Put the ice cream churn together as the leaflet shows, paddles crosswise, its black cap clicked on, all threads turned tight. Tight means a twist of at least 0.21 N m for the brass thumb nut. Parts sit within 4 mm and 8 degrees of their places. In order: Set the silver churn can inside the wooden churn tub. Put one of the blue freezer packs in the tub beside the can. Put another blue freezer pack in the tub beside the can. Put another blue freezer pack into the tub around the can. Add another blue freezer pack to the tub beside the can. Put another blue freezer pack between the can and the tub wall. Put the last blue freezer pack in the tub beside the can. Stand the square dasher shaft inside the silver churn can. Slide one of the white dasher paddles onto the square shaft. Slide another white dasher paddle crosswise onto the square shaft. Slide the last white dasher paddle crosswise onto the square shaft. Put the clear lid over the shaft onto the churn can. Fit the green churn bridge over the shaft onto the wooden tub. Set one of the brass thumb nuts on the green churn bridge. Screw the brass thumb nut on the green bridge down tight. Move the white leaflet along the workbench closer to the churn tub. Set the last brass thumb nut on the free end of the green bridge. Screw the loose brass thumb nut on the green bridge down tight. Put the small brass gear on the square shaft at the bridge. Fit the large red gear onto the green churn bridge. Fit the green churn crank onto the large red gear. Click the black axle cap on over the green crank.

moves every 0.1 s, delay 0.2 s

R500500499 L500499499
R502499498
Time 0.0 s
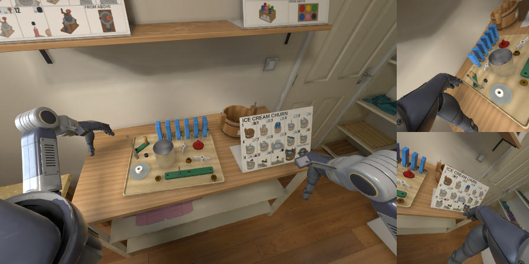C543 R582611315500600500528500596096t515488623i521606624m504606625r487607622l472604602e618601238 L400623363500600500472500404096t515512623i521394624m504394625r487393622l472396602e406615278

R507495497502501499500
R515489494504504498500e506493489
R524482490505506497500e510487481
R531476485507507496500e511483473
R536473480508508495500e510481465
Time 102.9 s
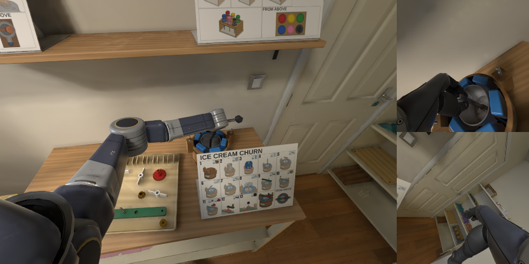C543 R620579281539591516553464577096t515488623i521606624m504606625r487607622l472604602e615572185 L517643393500600503519503402000t514462624i518442626m506455563r489457555l478458550e452580329

L499498499t500510500i498491500m500502503r500502504l501502504
L499492499i499493500m500501504l500501503
L499485499m500501508r500502507l501502506
L498477500499500500500r500500504l500501503
L498472500498500500500m500500503r500500502
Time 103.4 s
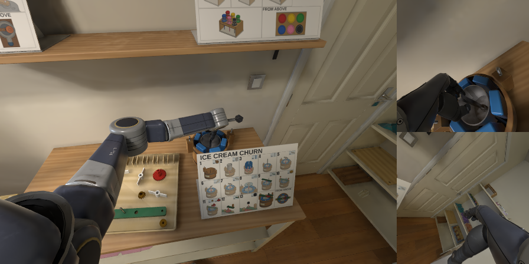C543 R620579281539591516553464577096t515488623i521606624m504606625r487607622l472604602e616572185 L517641393500600503519503402012t515472624i515433626m506457566r490458559l478460553e452579330

L499475499498500500500m500500502r500500502l501500502
L499482499m500500502l501500502e501489502
L499491499r500500502
Lm500500502r500500502l500500502
hold
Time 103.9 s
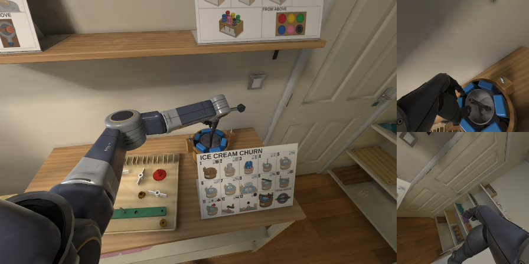C543 R620579281539591516553464577096t515488623i521606624m504606625r487607622l472604602e616572185 L517630393500600500519500402015t515474624i515432626m506457572r490459564l479461558e451573331

Lr500501501
Lm500499501
hold
hold
hold
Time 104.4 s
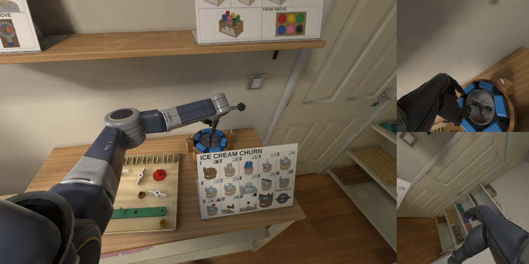C543 R620579281539591516553464577096t515488623i521606624m504606625r487607622l472604602e615572185 L517629393500600500519500402015t515474624i515432626m507457574r490460566l478461560e451573331

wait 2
Lt500504501i500495501m499500504
Lt499515502i501483502m499496521
Lt500528501i504472501m498474543
Lt500531498i507474498m497449544
Lt500523496i506480496m501444526
Lt500512497i505490497m503466506
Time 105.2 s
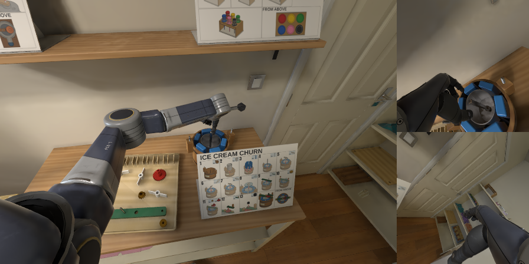C543 R620579281539591516553464577096t515488623i521606624m504606625r487607622l472604602e615572185 L517629393500600500519500402042t515489626i516414628m505451599r490460566l478461560e451573331

Lm503483500
Lm501494500
hold
L495496496
L491493492t500493502i500501500m500502500
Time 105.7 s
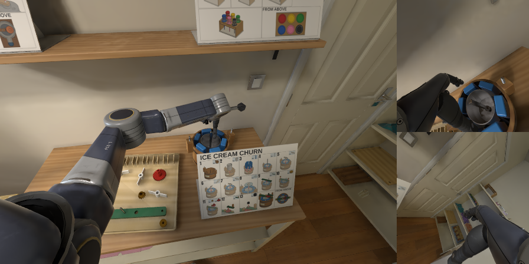C543 R620579281539591516553464577096t515488623i521606624m504606625r487607622l472604602e615572185 L517629393500600500519500402096t515512623i524398625m507394626r490460566l478461560e451573331

L481494484500501500500t500484502i500509500m500511500
L471497474500503500500t500484501i500509499
L464500467499503500500t500489500m500511500e455502491
L461502464499503500500t500491499i500508499m500511499e454499488
L460502464500503500500t500487500i500513500m500512500
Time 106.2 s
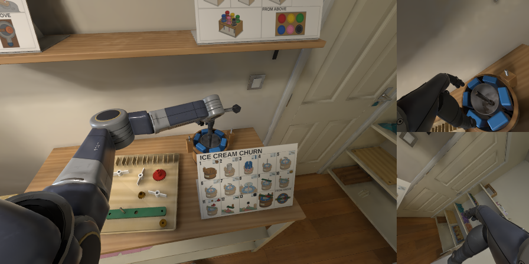C543 R620580281539591516553464577096t515488623i521606624m504606625r487607622l472604602e615572185 L509627386500600501517501401078t515499625i523407626m506403626r490460566l478461560e440573329

L460502464500503500500t500487500i500513500m500512500
L461502464499503500500t500496500i500511500m500512500e458502477
L461502464499503500500t500498500i500505500m500505500e458500473
L461503463499503501500t500498500i500503500m500505500e460501470
L461503463499503501500e459500465
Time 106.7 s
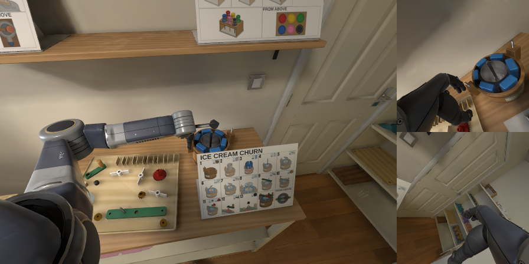C543 R620579281539591516553464577096t515488623i521606624m504606625r487607622l472604602e616572185 L488628367500600501512501401046t515483624i523423625m506421625r490460566l478461560e415574320

L461502464499503500500t500495499i500503500m500504499e461498460
L461502464499503500500t500499500i501500500m500501500e462496454
L462507465500504500500e466497448
L463513466500503500500i500499500e470497444
L470525472499502500500
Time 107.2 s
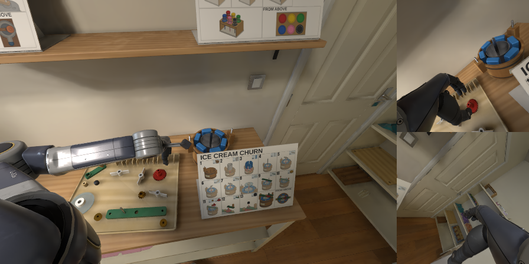C543 R620579281539591516553464577096t515488623i521606624m504606625r487607622l472604602e616572186 L467629347500600500506500400038t515480624i524427625m506427625r490460566l478461560e392574298

L480538481
L490547490500501501500
L496550496e505527490
L499549499500500500500e507526495
L500546499e508525496
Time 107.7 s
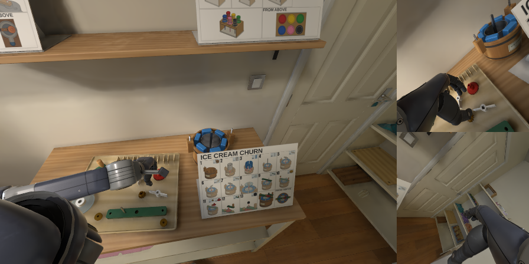C543 R620579281539591516553464577096t515488623i521606624m504606625r487607622l472604602e616572186 L454646335500600500502500400040t515481624i524426625m506426625r490460566l478461560e384580275

L500536499e507520497
L499523499e506514497
L499511499
L500503499
L500500499
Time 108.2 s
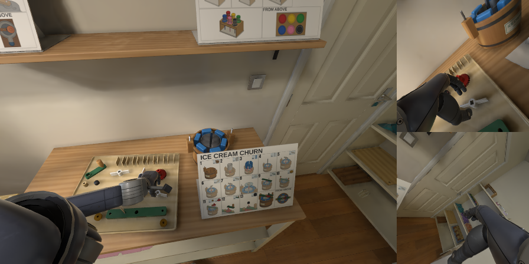C543 R620579281539591516553464577096t515488623i521606624m504606625r487607622l472604602e616572186 L453668335500600500502500400040t515481624i524426625m506426625r490460566l478461560e387592273

hold
hold
hold
L499506500
L499512500
L500515500
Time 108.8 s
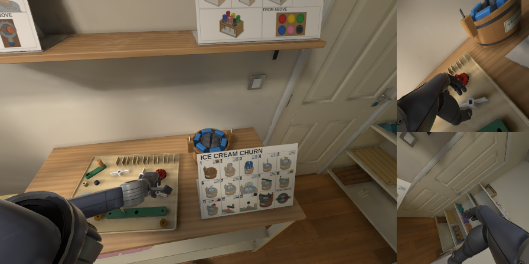C543 R620579281539591516553464577096t515488623i521606624m504606625r487607622l472604602e616572186 L453669335500600500502500400040t515481624i524426625m506426625r490460566l478461560e387593273

L500516500
L500515499
L500512499t500495500i500504500m500504500
L499507499m500505500
Lt500495500i500504500m500505500
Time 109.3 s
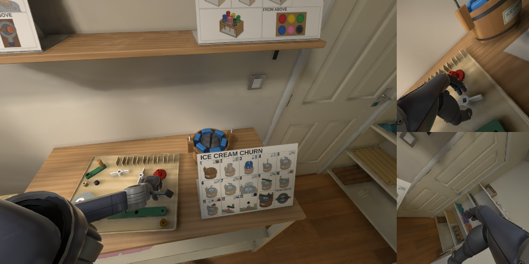C543 R620579281539591516553464577096t515488623i521606624m504606625r487607622l472604602e616572186 L453678335500600500502500400040t515481624i524426625m506426625r490460566l478461560e390597272

Lt500496500i500504500m500505500
Lt500496500i500504500m500505500
Lt500496500i500504500m500505500
Lt500495500i500504500m500505500
Lt500495500i500504500m500505500
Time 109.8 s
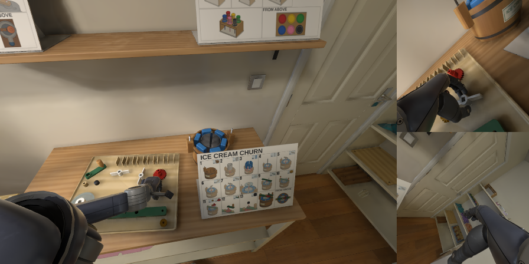C543 R620579281539591516553464577096t515488623i521606624m504606625r487607622l472604602e616572186 L453679335500600500502500400025t515474624i524433625m506435625r490460566l478461560e390598271

Lt500498500i500504500m500505500
Lt500501499i500505500m500500499
Lt500496499i500501500m500502499
Lt501489497i499501499m500504498r500500499l501500499
Lt501486497i499502499m500506498r500500497l501500497
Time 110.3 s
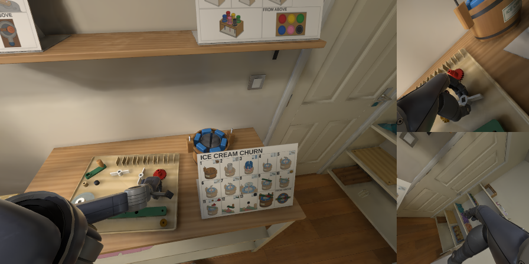C543 R620579281539591516553464577096t515488623i521606624m504606625r487607622l472604602e616572186 L453679335500600500502500400019t515473625i524438626m506438625r490460566l478461560e390598271

Li499504498
Lt500490498r500500497l501500497
L500500500i499505499r500500497l501499497
hold
L500500499r500499497l500500498
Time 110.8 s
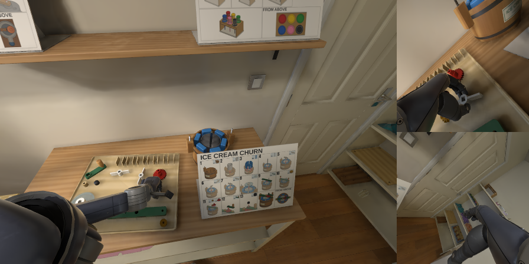C543 R620579281539591516553464577096t515488623i521606624m504606625r487607622l472604602e616572186 L453679335500600500502500400017t515470624i523437625m507438625r490460562l479461556e390598271

Lt501489497r500499497l500500498
hold
hold
L500492499r500499498l500499498
L501483500
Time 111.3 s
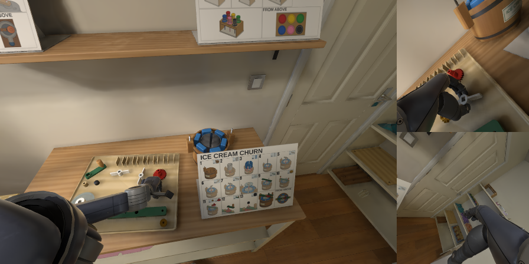C543 R620579281539591516553464577096t515488623i521606624m504606625r487607622l472604602e616572186 L453679335500600500502500400017t515470625i523437625m507438625r490459558l479460553e390599272

L504472504500499500500e495487510
L509463509500498500500i500505498m499506498r500499499l500499499
L518463517500496500500
L526467525500494500500
L531472530500493500500e525509544
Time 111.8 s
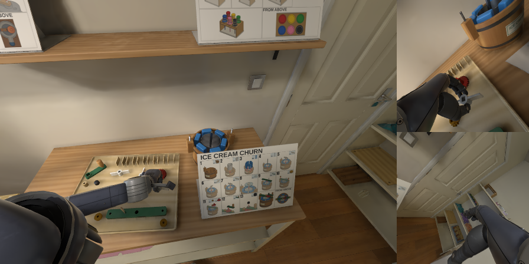C543 R620579281539591516553464577096t515488623i521606624m504606625r487607622l472604602e616572186 L457666339500600500504500400017t515470625i524437625m506439626r490458556l478459551e389594276

L532475531500493500500e530506547
L533476531500493500500e533505545
L533475531500493500500e536502542
L532475531501493500500e538496540
L532476531501492500500e539491538
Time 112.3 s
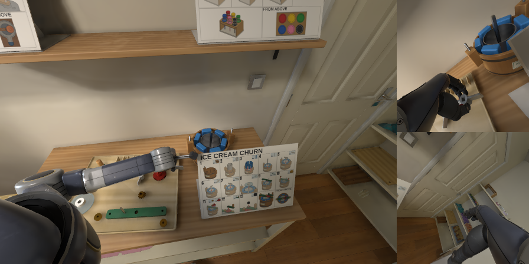C543 R620579281539591516553464577096t515488623i521606624m504606625r487607622l472604602e616572186 L474651355500600499517499402016t515470624i524437625m506439625r490458556l478458551e403598298

L532476531501492500500e541488536
L533475531501493500500e542486532
L532475531500493500500e543484528
L532475531500493500500e544481525
L532475531501493500500e545479521
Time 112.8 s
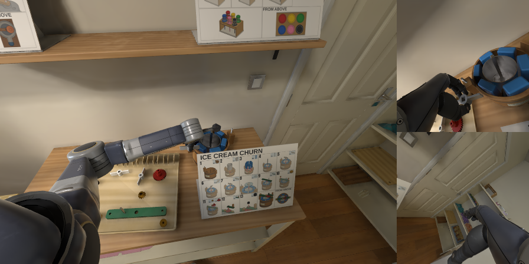C543 R620579281539591516553464577096t515488623i521606624m504606625r487607622l472604602e616572186 L493637373500600500531500405016t515469624i524437625m506439625r490458556l478458551e425593318

L532475530501493500500e547477517
L530477529501493500500t500487497i499506499m500506498r499499500
L527481527501493499500t500486496i499507498
L519490519501495499500m500507497
L509498510501498500500i498507498
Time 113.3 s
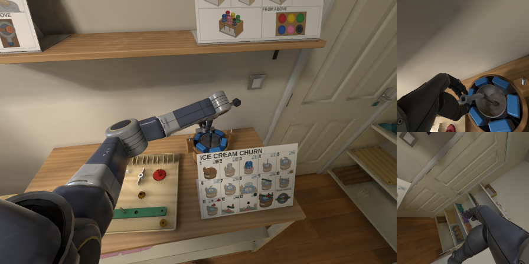C543 R620579281539591516553464577096t515488623i521606624m504606625r487607622l472604602e616572185 L510625390499600499544500410016t515469625i524437625m506439626r490457556l478458551e450581329

L502502504t501488496i498506498m500506497
L499502501t501490497i499505499m500505498
hold
hold
Li499505498
